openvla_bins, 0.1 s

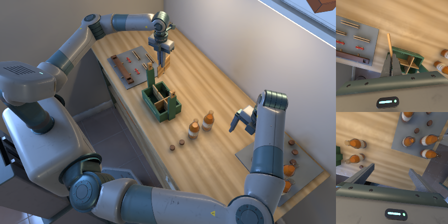R 312 117 846, -1 56 83, 63 65 -43, 128. L -35 -266 1165, 0 55 83, 84 46 -30, 5. Base. Camera 1034, 0 -56 -83

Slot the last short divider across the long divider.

128 128 128 128 128 128 255 123 140 120 127 136 139 0 128 128 128
